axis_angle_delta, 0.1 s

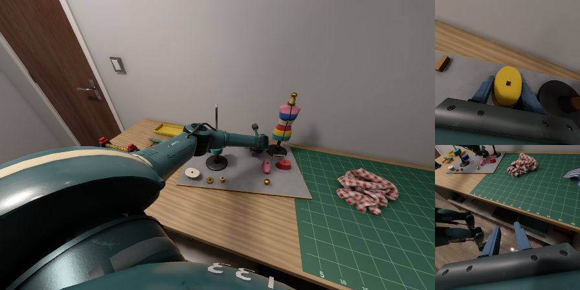R 356 -541 204, 39 66 -64, 86 -50 0, 29. L 717 337 27, 63 42 -65, 55 -83 0, 56. Base. Head 42 37. Camera 94 58 525, 60 53 -60, 66 -75 0

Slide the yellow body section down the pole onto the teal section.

right position: 0.0 0.0 0.0
left position: -0.1 -0.1 1.3; gripper: 5.1
base: 0.0 0.0 0.0
